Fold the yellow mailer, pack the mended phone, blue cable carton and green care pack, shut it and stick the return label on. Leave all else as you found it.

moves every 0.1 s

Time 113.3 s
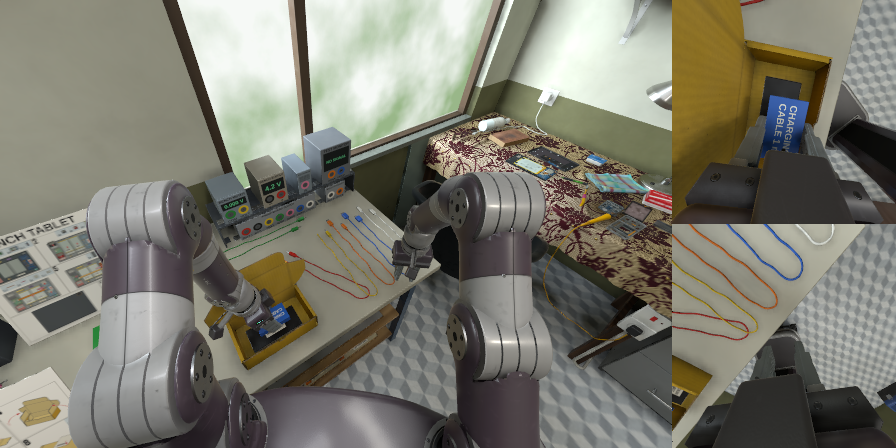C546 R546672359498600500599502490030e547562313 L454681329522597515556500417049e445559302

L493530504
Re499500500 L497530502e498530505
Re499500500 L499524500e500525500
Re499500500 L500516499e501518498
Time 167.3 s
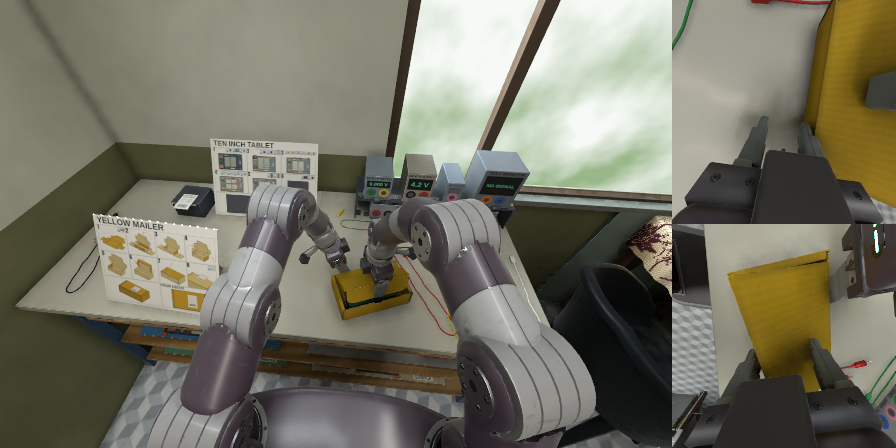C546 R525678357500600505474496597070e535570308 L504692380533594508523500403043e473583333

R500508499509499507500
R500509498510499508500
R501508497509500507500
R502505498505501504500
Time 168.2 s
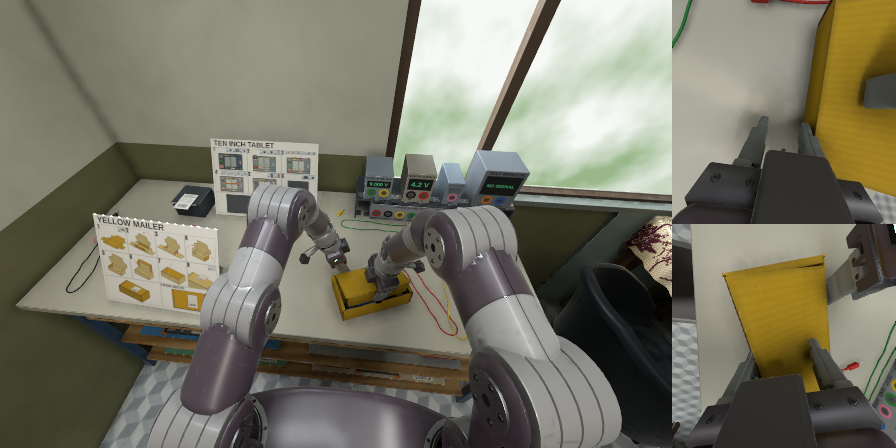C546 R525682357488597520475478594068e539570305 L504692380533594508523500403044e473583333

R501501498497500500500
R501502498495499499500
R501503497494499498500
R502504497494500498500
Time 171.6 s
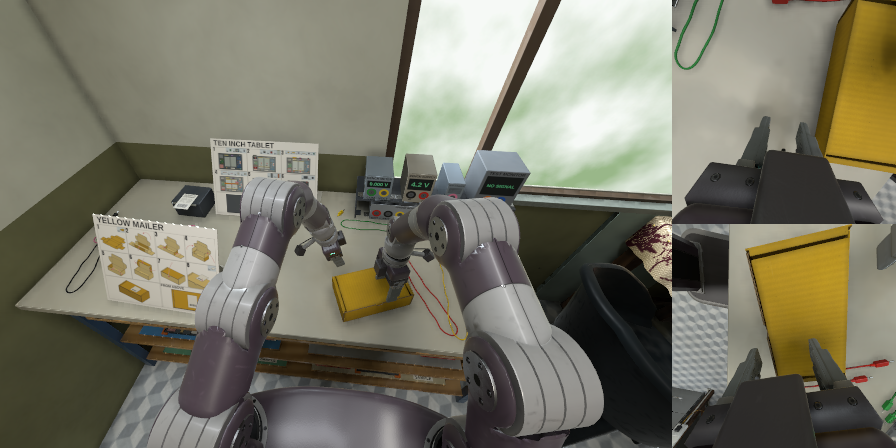C546 R535677352494600495472503596068e542569308 L498686384523596518524512404039e472577330

R517494498 L484497502521497510500
L482498498524498504500
L476495498525498499500
L473490500524498494500
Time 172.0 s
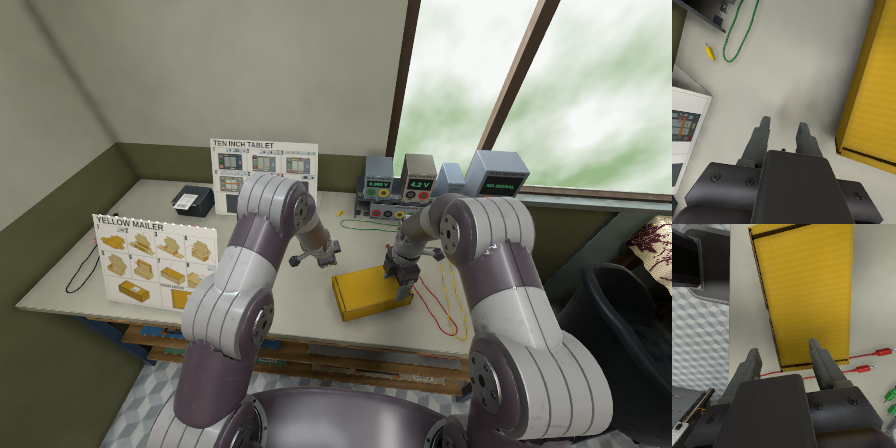C546 R539676352494600495473503596068e544568307 L492685385513588545525541412039e472573325

L475486501518498490500
R500499499 L481484502511498487500
L489482503503500482500
L494483502498502480500
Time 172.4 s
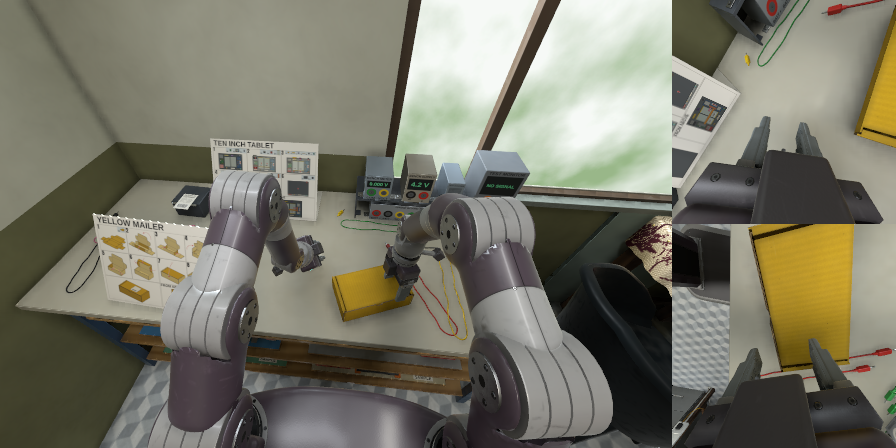C546 R539676352495600495473503596068e545568307 L483678386529572563538552424039e463571325

L496489500497502486500
hold
hold
L501499500500500500500
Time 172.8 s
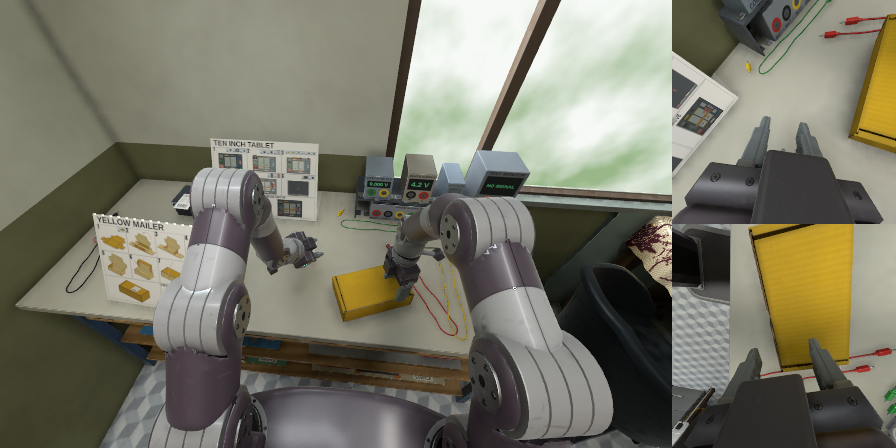C546 R539676352495600495473503596068e545568307 L482675386539569561543545422039e458570326

hold
hold
hold
B499505494
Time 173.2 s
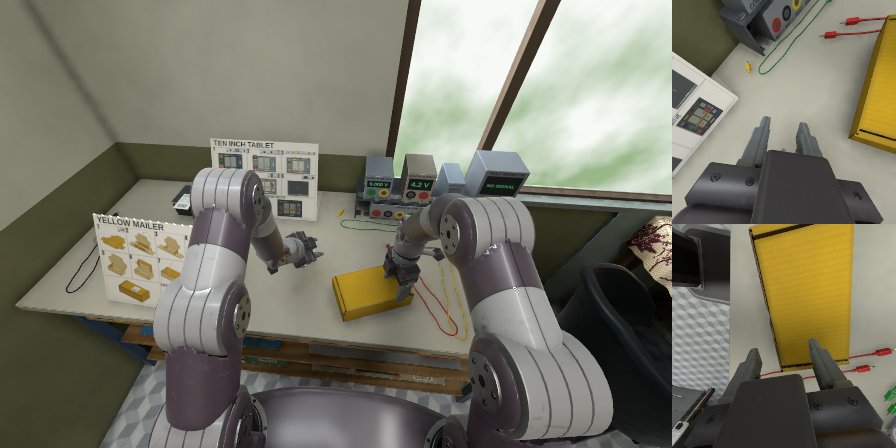C546 R539676352495600495473503596068e545568307 L482675386539569561543545422039e458570326

B498513483
B498523469
B497531458
B496540448
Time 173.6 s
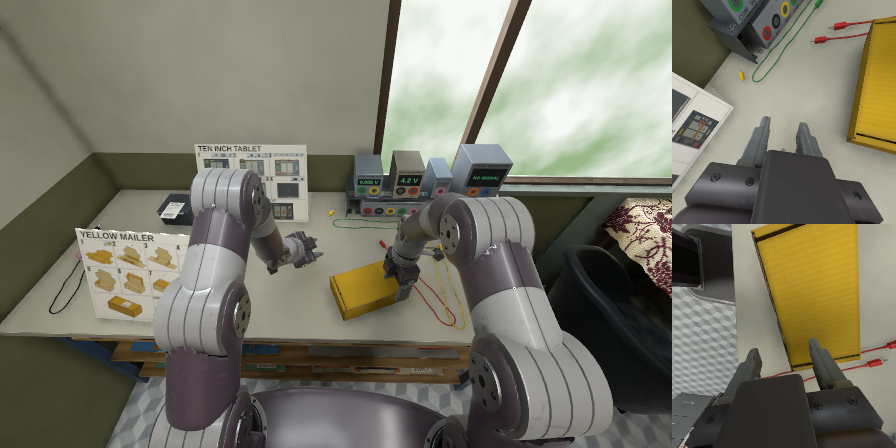C546 R539676352495600495473503596068e545568308 L482675386538570561543545422039e458570325

B496546439
B497552431
B496555426
B496558423
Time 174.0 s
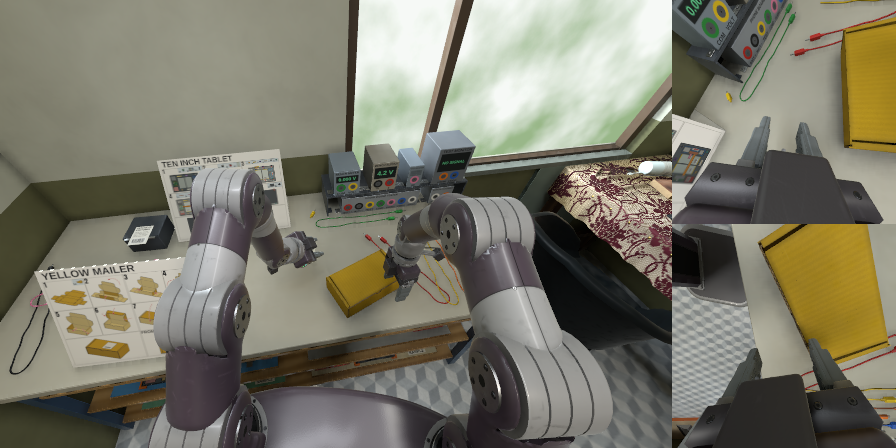C546 R539676352495600495473503596068e546568309 L482675387538570561543545422039e458570325

B496559422
B497558422
B496555427
B496551432
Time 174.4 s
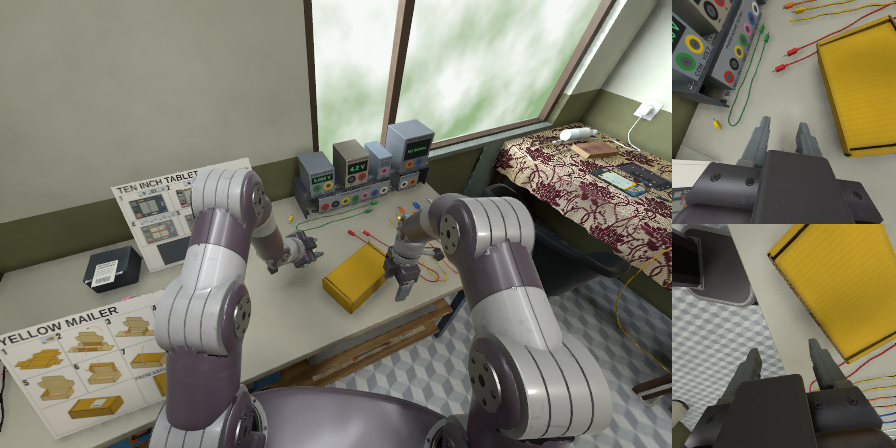C546 R539676352495600495473503596068e546568309 L482675387539569561543545422039e459570325

B496546439
B497539448
B497531459
B498522470
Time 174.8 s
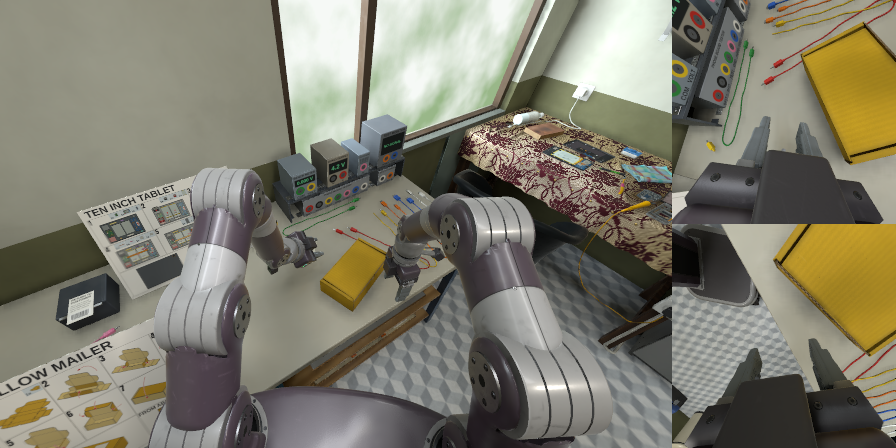C546 R540676352495600495473503596068e546568307 L483675387539569561543545422039e459570326

B499513482
hold
hold
hold
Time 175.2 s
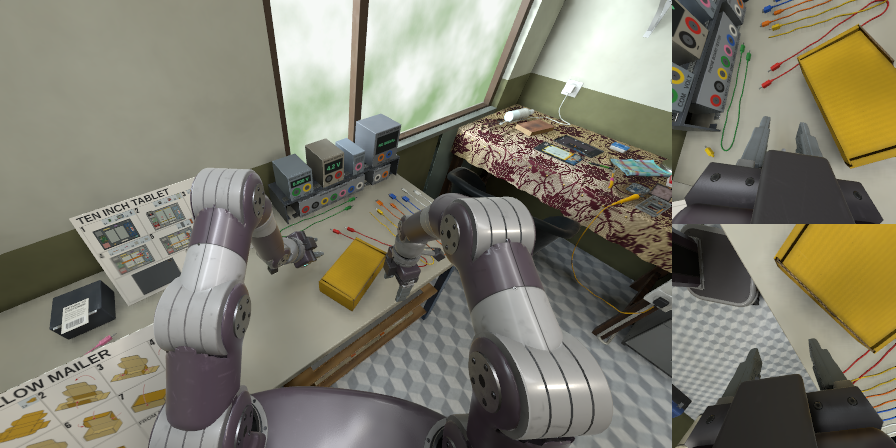C546 R539676352495600495473503596068e545568307 L482675386539570561543545422039e458570326

hold
hold
hold
hold
hold
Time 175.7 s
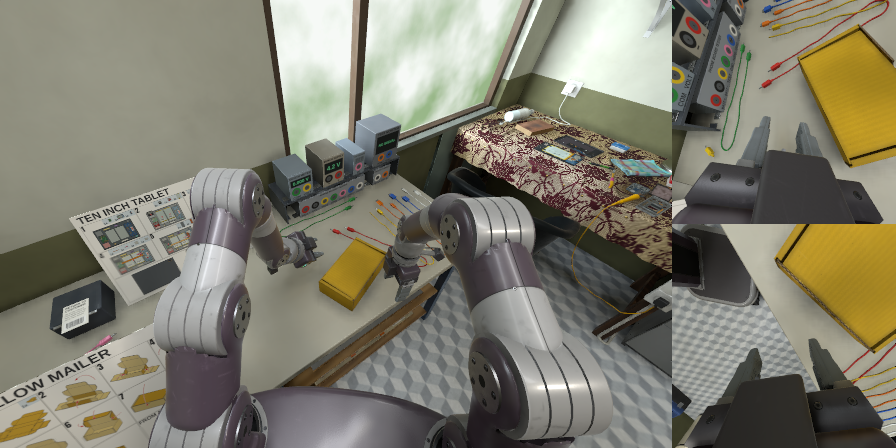C546 R539676352495600495473503596068e545568307 L482675386539569561543545422039e458570326

L478499493495498503500
L455499486490497506500
L445499482490497507500
L446499482491497507500
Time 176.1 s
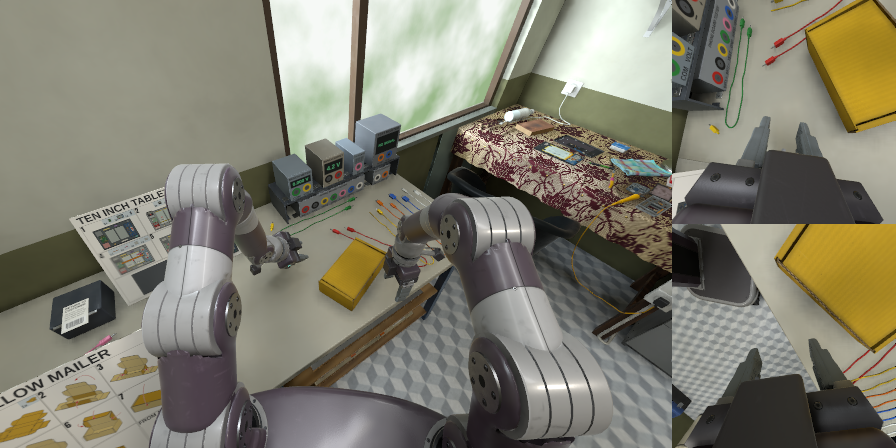C546 R539676352495600495473503596068e545568307 L467675382532578554543539419039e450566323

L447499481492497506500
L447498481493498506500
L447497480495498505500
L448497479496498505500
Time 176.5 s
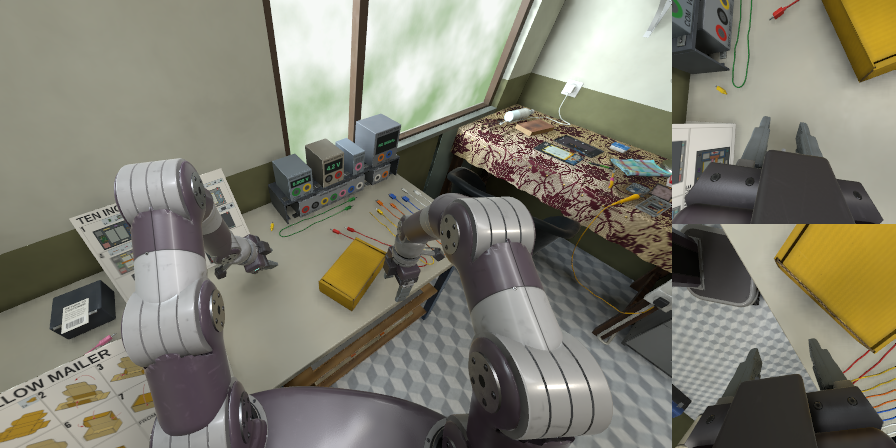C546 R539676352495600495473503596068e545568307 L445675374524585547542535416039e438562318

L449498479496499504500
L449498479496499504500
L449498478497498504500
L449497477497498503500
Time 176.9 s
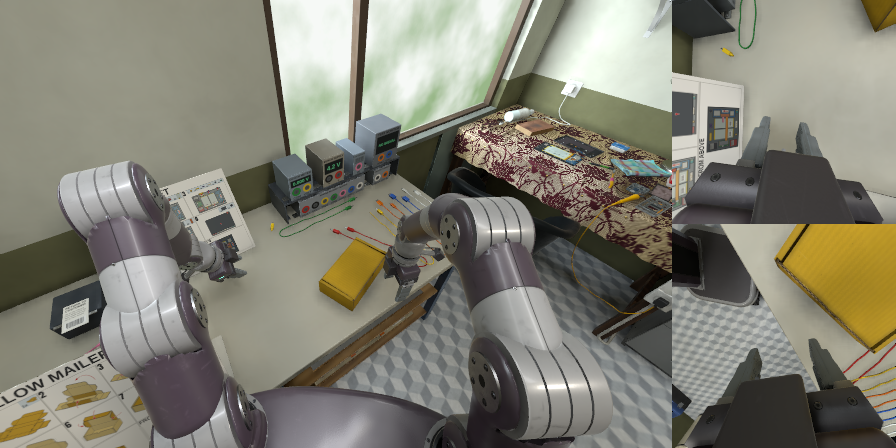C546 R539676352495600495473503596068e545568307 L423674366519588544542533416039e427560312

L450497476498498503500
L450498477498498503500
L451498477498498503500
L450497476499498504500
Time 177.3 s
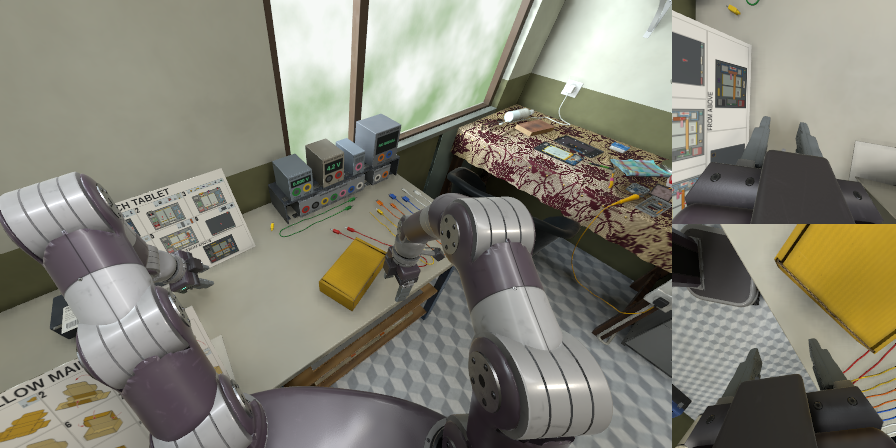C546 R539676352495600495473503596068e545568307 L402673356515590542544532416039e416560306

L451497476499497504500
L450498476499497504500
L450498476500497504500
L451498475500497505500
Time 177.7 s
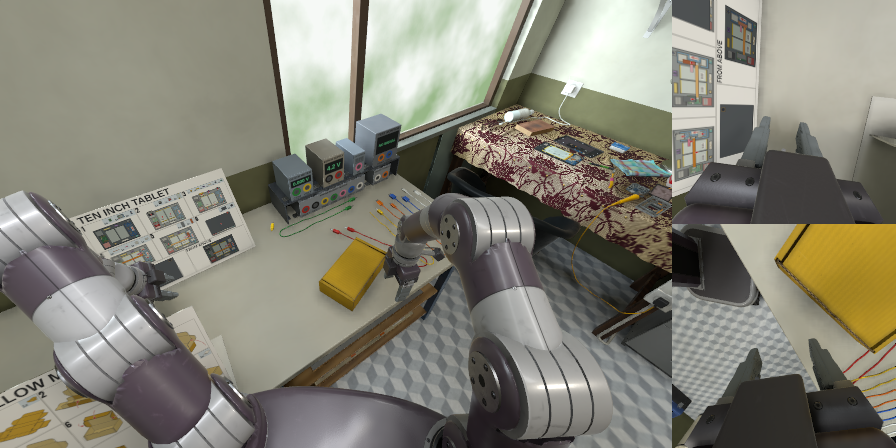C546 R539676352495600495473503596068e545568307 L381672347509590542545534417039e407562298

L451498475500496505500
L451498475501496506500
L450498475501496507500
L450497476502495508500
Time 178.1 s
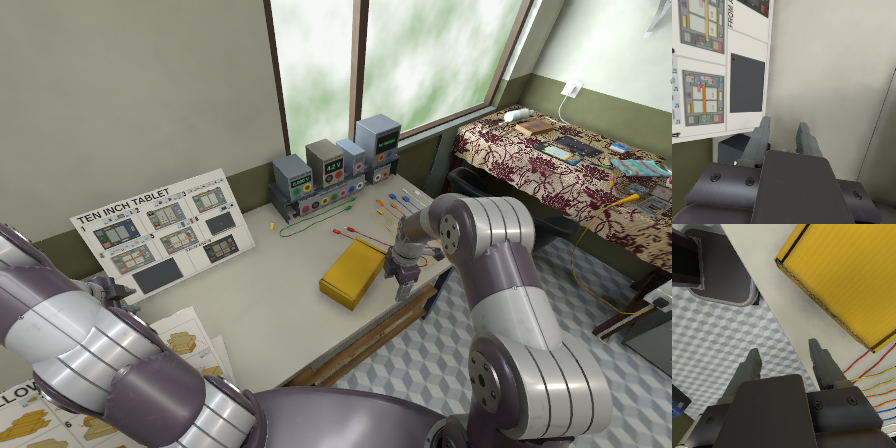C546 R539676352495600495473503596068e545568307 L360672337500590543547538420039e399565291

L450498476503495509500
L450498475503495511500
L448498476504494513500
L449500477506493514500
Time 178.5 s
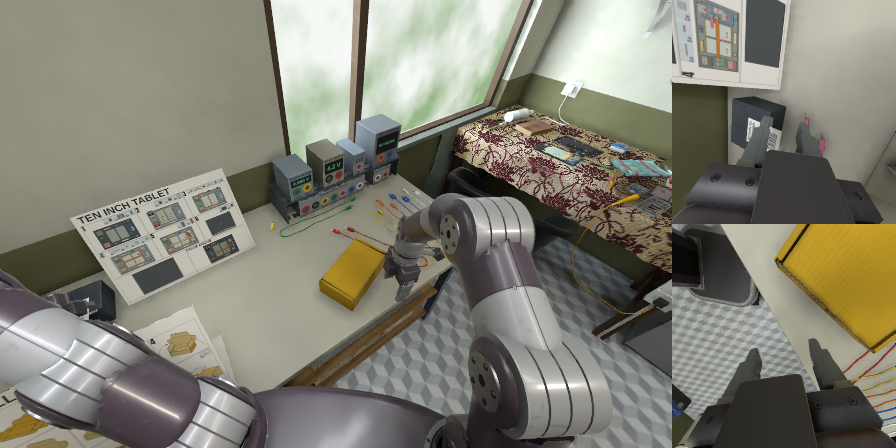C546 R539676352495600495473503596068e545568308 L338672327484587547546549426039e392570284

L459512483506494513500
L470523490504496511500
L484518495502498507500
L495506498
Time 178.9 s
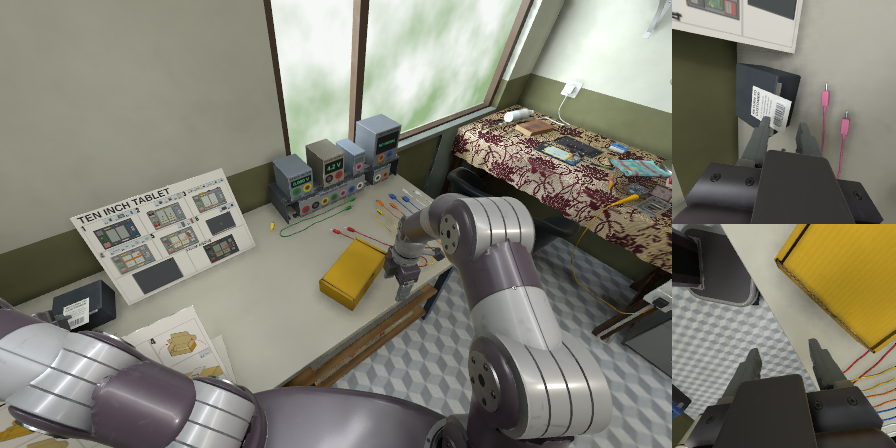C546 R540676353495600495473503596068e545568308 L326678323470580551543559432039e386578281

L500499499
hold
hold
hold
